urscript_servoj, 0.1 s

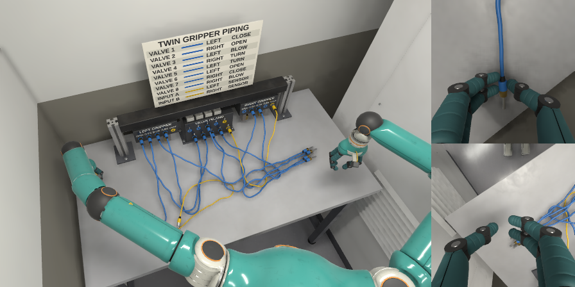R joints 129 69 -86 99 112 -92 -32, 499 -183 203, -1 0 -100, 1 100 0, 15, tips 0 -16 146, 12 16 146, -12 16 147. L joints 87 99 -102 45 129 -71 -65, 378 749 17, 0 1 -100, -91 41 1, 10, tips 0 14 145, 12 -13 146, -12 -13 147. Torso joints 406. Base. Camera -127 199 1128, 57 7 -82, 14 -99 2
servoj([2.2524, 1.2066, -1.4986, 1.7249, 1.9605, -1.6108, -0.5648]) # right
rq_move(224) # right
set_thumb([0.000, -0.016, 0.146]) # right
set_index([0.012, 0.016, 0.146]) # right
set_middle([-0.012, 0.016, 0.147]) # right
servoj([1.5111, 1.7274, -1.7864, 0.7935, 2.2598, -1.2381, -1.1407]) # left
rq_move(236) # left
set_thumb([0.000, 0.014, 0.145]) # left
set_index([0.012, -0.013, 0.146]) # left
set_middle([-0.012, -0.013, 0.147]) # left
set_torso([0.406])
set_base([0.000, 0.000, 0.0000])

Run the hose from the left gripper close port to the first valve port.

servoj([2.2546, 1.2041, -1.4983, 1.7232, 1.9608, -1.6123, -0.5633]) # right
set_thumb([0.000, -0.017, 0.146]) # right
set_index([0.012, 0.017, 0.147]) # right
servoj([1.5027, 1.7191, -1.7904, 0.7861, 2.2643, -1.2373, -1.1448]) # left
rq_move(234) # left
set_thumb([0.000, 0.016, 0.145]) # left
set_index([0.012, -0.012, 0.146]) # left
set_base([0.000, 0.000, -0.0003])
